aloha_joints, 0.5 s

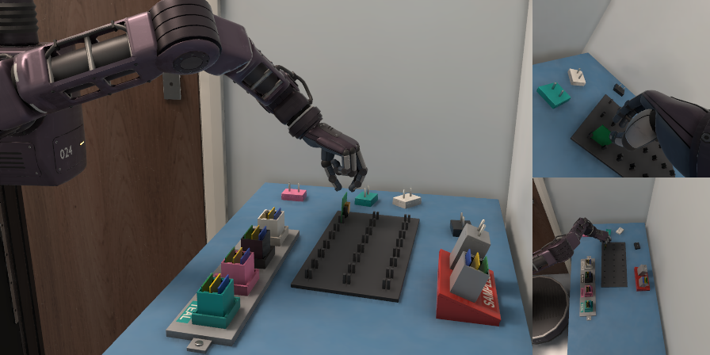R joints 111 -1 -123 83 68 -66 106, 586 70 72, 14 -4 -99, 97 -19 14, 13, tips 13 27 104, 20 52 105, 6 52 105, -9 34 56, -18 33 50. Torso joints 500. Base. Camera 583 -953 400, -13 95 -29, 99 13 -2
[1.936, -0.020, -2.151, 1.453, 1.180, -1.145, 1.844, 0.16, 0.013, 0.027, 0.104, 0.020, 0.052, 0.105, 0.006, 0.052, 0.105, -0.009, 0.034, 0.056, -0.018, 0.033, 0.050, 0.500, 0.000, 0.000, 0.000]

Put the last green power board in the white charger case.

[1.877, -0.008, -2.121, 1.451, 1.116, -1.174, 1.853, 0.01, 0.013, 0.033, 0.105, 0.020, 0.044, 0.106, 0.006, 0.044, 0.106, -0.009, 0.034, 0.056, -0.018, 0.033, 0.050, 0.499, 0.000, 0.000, 0.000]
